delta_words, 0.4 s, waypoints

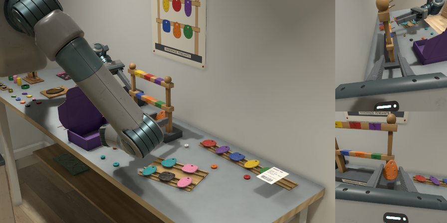R -45 714 1583, 65 10 75, 75 8 -66, 49. L -200 699 1864, 56 50 -66, -76 0 -64, 42. Base. Camera 826, -1 40 92, 100 2 0

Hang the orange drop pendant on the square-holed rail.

R left 99 up 16 away 81 tipaway 2 cw 8 tipright 8 close 6 L right 0 B500500500
